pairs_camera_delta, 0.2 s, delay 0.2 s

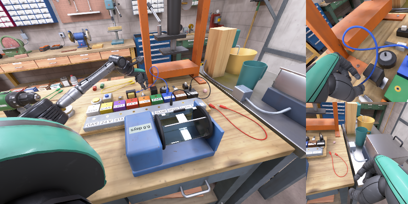R 441 5 138, -39 62 68, 36 -58 73, 10, tips 15 29 124, 15 65 125, 6 44 74, -10 40 66, -21 39 60. L -42 -89 696, 34 79 51, -34 61 -71, 4, tips 15 -33 124, 15 -61 125, 7 -44 74, -10 -40 66, -22 -39 60. Base. Head 38 31. Camera 413, -8 -80 -60

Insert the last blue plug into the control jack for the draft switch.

R: position x=+0 y=+0 z=+0 thumb thumb_x=+0 thumb_y=+0 thumb_z=+0 index index_x=+0 index_y=+0 index_z=+0 middle middle_x=+0 middle_y=-1 middle_z=+0 ring ring_x=+0 ring_y=+0 ring_z=+0 little little_x=+0 little_y=+0 little_z=+0 | L: position x=+4 y=+10 z=+7 grip=-4 thumb thumb_x=+0 thumb_y=-4 thumb_z=-1 index index_x=+0 index_y=+4 index_z=-1 middle middle_x=+0 middle_y=+1 middle_z=+0 ring ring_x=+0 ring_y=+0 ring_z=-1 little little_x=+1 little_y=+0 little_z=-1 | base forward=+0 left=+0 turn_left=+0.0 | head pan=-0.1 tilt=+0.0
